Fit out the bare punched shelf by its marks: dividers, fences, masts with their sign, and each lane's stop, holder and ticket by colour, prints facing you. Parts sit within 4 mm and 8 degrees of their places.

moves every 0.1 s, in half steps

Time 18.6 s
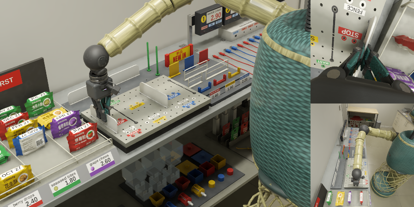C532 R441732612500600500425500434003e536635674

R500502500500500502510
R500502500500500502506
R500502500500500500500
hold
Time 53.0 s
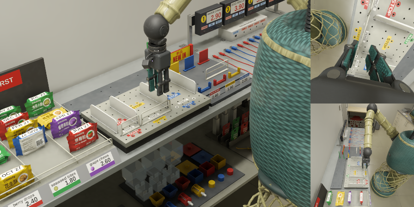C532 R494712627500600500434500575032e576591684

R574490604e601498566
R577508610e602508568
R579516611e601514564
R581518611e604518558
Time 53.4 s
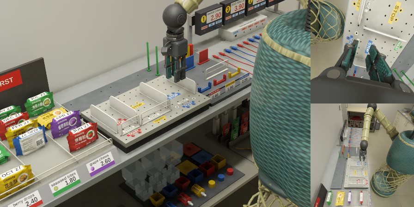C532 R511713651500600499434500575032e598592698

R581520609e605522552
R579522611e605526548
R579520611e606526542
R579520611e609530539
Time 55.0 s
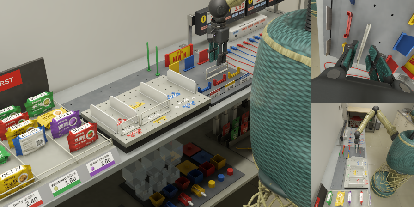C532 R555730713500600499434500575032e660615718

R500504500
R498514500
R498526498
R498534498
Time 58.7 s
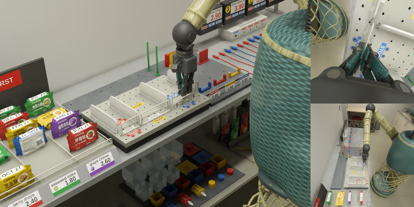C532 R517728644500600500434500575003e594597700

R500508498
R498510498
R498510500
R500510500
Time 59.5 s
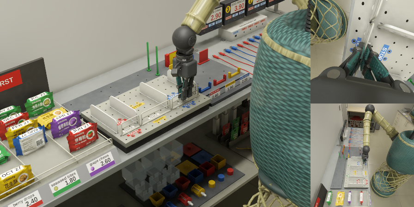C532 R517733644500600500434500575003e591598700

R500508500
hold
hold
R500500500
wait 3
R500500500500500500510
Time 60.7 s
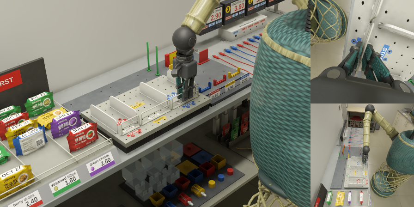C532 R517733644500600500434500575012e591599700

R500478500
R500454500
R498424500e545472499
R494406509e557472501
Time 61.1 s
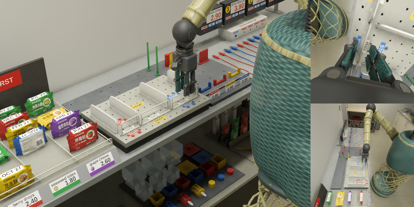C532 R517723644500600500434500575032e597594699

R483412540e557484512
R470432572e550500518
R457454600e536516526
R453472612e522526528
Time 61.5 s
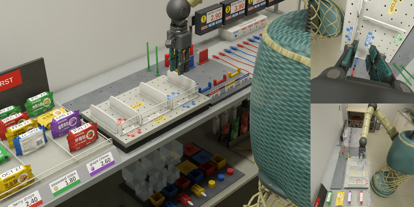C532 R511708658500600500434500575032e607594703

R450484615e510530526
R450490617e502532523
R450490617e495532519
R450492617e491532519
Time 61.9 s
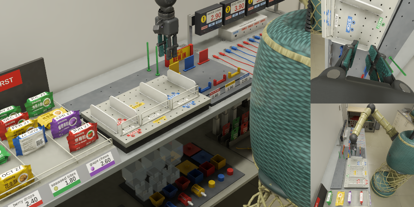C532 R501705683501600499434501575032e608601708

R450494617e485534518
R450496615e479534515
R455504602e476534512
R464512583e474530508
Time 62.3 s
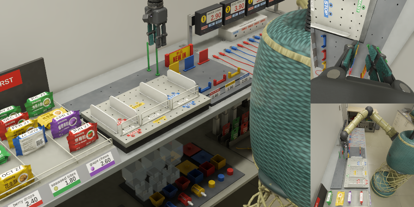C532 R490704707501600498434502575032e604609712

R477522555e479524507
R487528528e485518506
R494520509e493510503
hold
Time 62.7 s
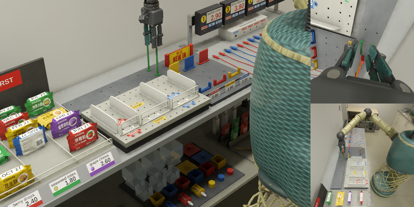C532 R487708715500600499434501575032e601613713

hold
hold
R500514500
R500526500
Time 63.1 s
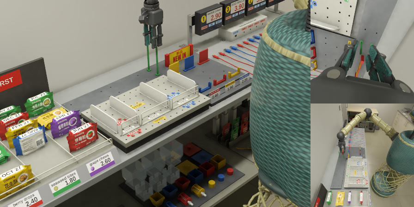C532 R487708715500600500434500575032e601613713

R498538498
R498542498
R500546500
R500546500e492524509
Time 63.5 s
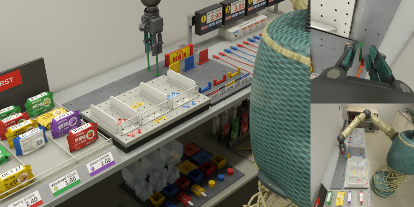C532 R487717715500600499434501575032e599616714

R500538500e494524509
R500526498500500500468
R500510500
R500504498
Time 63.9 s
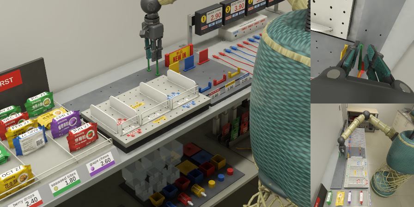C532 R487724715500600499434501575022e597620715

hold
R500496500
R500478500
R497456493
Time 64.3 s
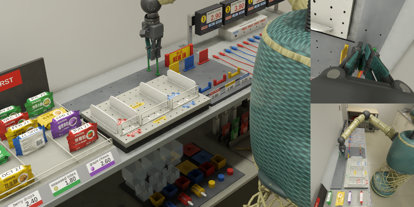C532 R487723715500600499434501575007e598619715

R479442468
R460444438e468472474
R440458413e447476465
R428470399e432482458
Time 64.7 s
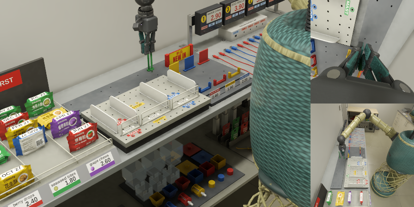C532 R479712703500600500434500575007e592613709

R426482394e424488455
R425486392e421490450
R427490392e421494448
R425490390e422496444
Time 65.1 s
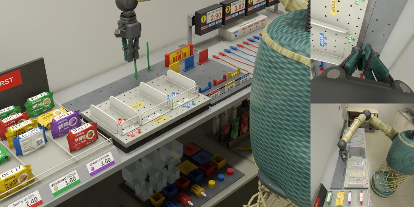C532 R463708680501600500434501575007e575611698

R426490394e424500443
R426494394e425504441
R433500404e430508444
R443508417e440512449
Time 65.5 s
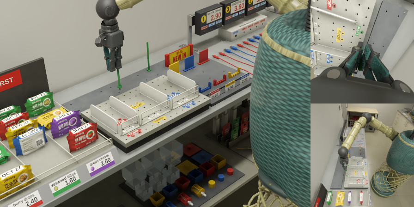C532 R448707658501600500434501575007e558611685

R463520445e459516467
R481528470e476516484
R494520489500500502500e490510496
hold
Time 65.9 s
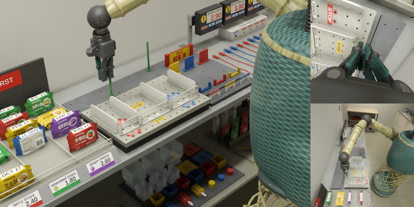C532 R442712650501600500434501575007e551614680

hold
hold
R500500502
R500504502
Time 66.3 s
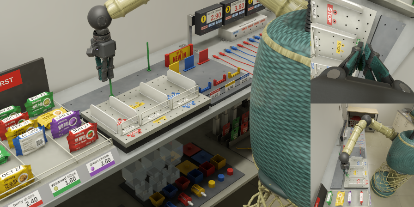C532 R442712650500600500434500575007e552614681

R500508500
R500510498
R500510498
R500508500
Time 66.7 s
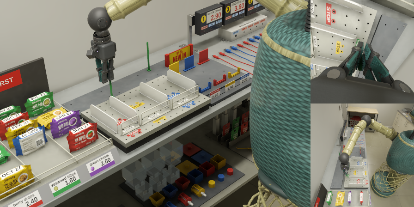C532 R442714650500600500434500575007e551615681

R500508500
R500510500
R500510500
R500508500
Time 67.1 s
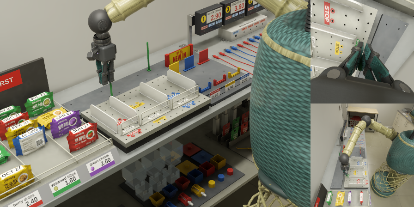C532 R442716650500600500434500575007e551616681

R500508498
hold
R500502500
hold
hold
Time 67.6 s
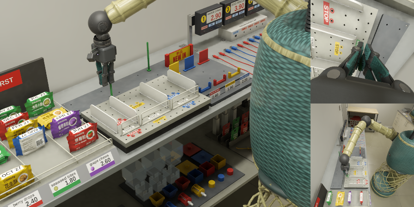C532 R442717650500600500434500575007e550616681

R500500500500500500510
R500500500500500500509
hold
hold
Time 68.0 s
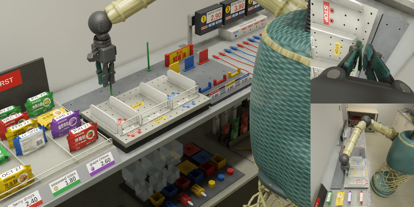C532 R442717650500600500434501575016e550616681

R500486500500500500516
R500462500
R500438500e514476498
R502422500e518470499
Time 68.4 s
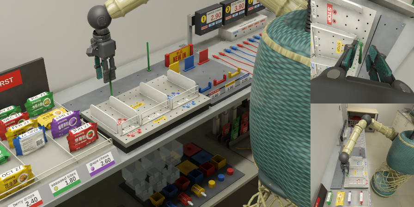C532 R442710650500600499434500575032e552613680

R511428522e527470509
R525452555e540480527
R542476590e555490546
R552492614e563500557
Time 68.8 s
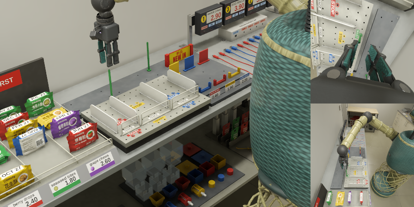C532 R447699661500600500434500575032e561608686

R556500623e567506562
R556508623e567510560
R556510623e566512556
R556508623e562516551
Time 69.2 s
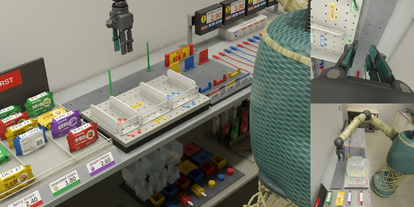C532 R459700687500600499434501575032e575610699

R558508625e563516547
R557510621e560518542
R554514614e552520539
R548518603e545522534
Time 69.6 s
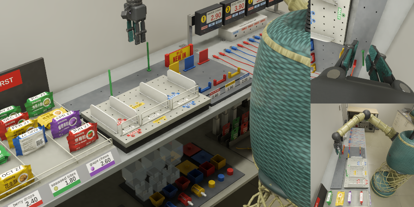C532 R472702714500600499434501575032e588615708

R537526581e530522525
R523534546e515520517
R511528522e505514509
R501512506e500506502
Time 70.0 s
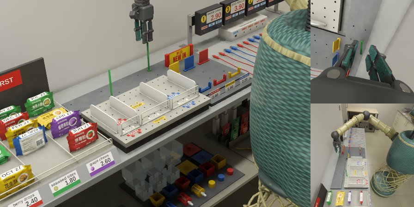C532 R477708726500600499434501575032e592619713

hold
hold
hold
R500520498
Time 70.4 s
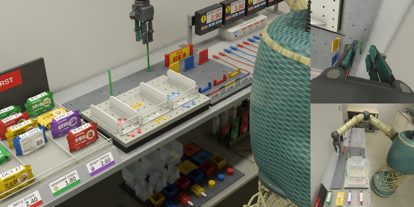C532 R477708726500600499434501575032e592619713

R498540498
R498562498
R500570500e490532511
R500554500e494528509
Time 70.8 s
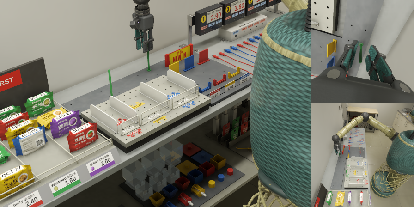C532 R477718726500600499434501575032e590624714

R502530498500500500468e497516506
R500510498
hold
hold
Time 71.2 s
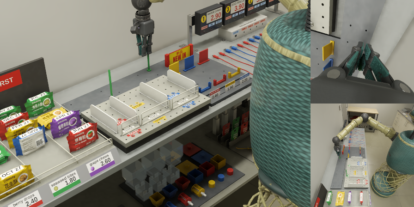C532 R477724726500600499434501575007e590626715

R500496500
R500478498
R499456492
R494440461
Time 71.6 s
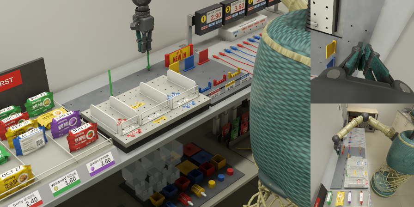C532 R477718725500600499434500575007e590624714

R490438425e499456480
R485452394e492460476
R484468378e483460471
R483480369e473462467
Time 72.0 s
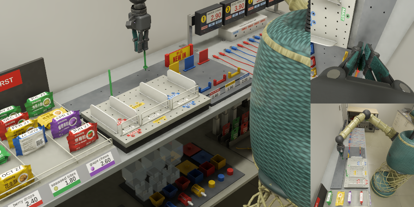C532 R474709702500600500434500575007e589614708

R483486369e469468466
R484492380e467474466
R485502396e466482470
R491518432
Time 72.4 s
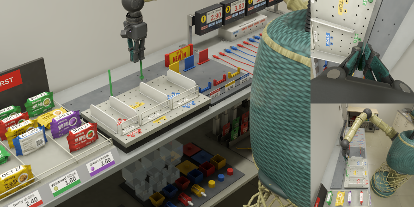C532 R471708677500600500434500575007e582608701

R496528463
R498520488
hold
hold
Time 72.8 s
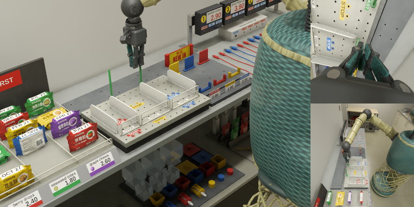C532 R471712675500600499434501575007e579609700

R500500498
R500504500
R500508500
R500510500
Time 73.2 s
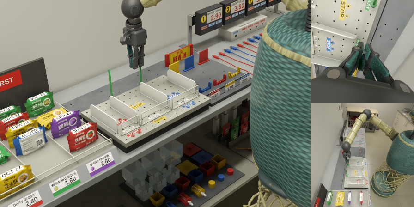C532 R471713675500600499434501575007e579609700

R500510500
R500510500
R500508498
R500508498
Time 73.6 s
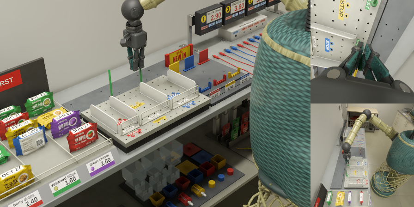C532 R471715675500600499434501575007e578610700

R500510500
R500510500
R500508500
R500504498
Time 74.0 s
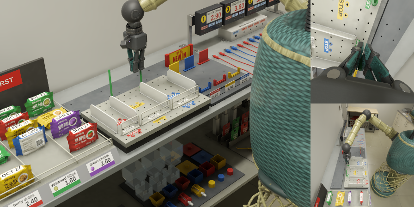C532 R471717675500600500434501575007e577610700

hold
hold
hold
R500500500
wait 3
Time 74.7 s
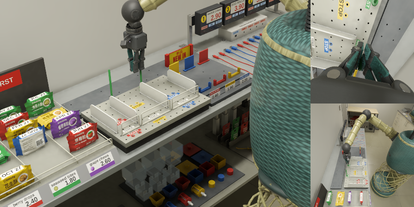C532 R471717675500600499434501575007e577610700

R500500500500500500510
R500500500500500500509
hold
hold
